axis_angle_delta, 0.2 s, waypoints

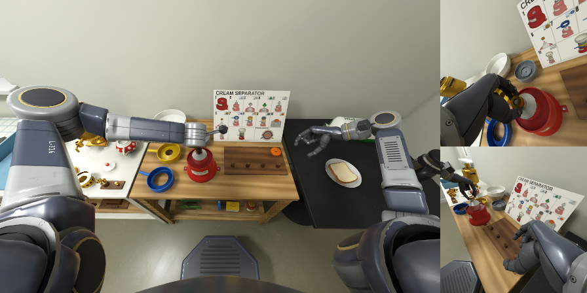R 471 -342 233, -30 49 -82, 85 52 0, 32, tips 15 14 124, 15 79 125, 6 44 74, -10 40 66, -21 39 60. L 507 99 190, 0 0 -100, -94 -35 0, 23, tips 15 -25 125, 24 -64 125, 6 -62 125, -10 -40 61, -21 -40 55. Base. Head 0 52. Camera 109 -1 713, 61 0 -79, 0 -100 0

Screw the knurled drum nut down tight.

right position: 0.0 0.0 0.0; gripper: 3.2; thumb: 0.0 0.0 0.0; middle: 0.0 0.0 0.0; ring: 0.0 0.0 0.0; little: 0.0 0.0 0.0
left position: -0.1 0.0 0.0; rotation: 0.00 0.00 -1.00 26.0; gripper: 0.8; thumb: 0.1 -1.1 -0.2; index: -0.1 0.8 -0.2; middle: 0.0 0.3 -0.1; ring: 0.0 0.0 -0.3; little: 0.0 0.0 -0.2
base: 0.0 0.0 0.0
head: 0.2 0.0
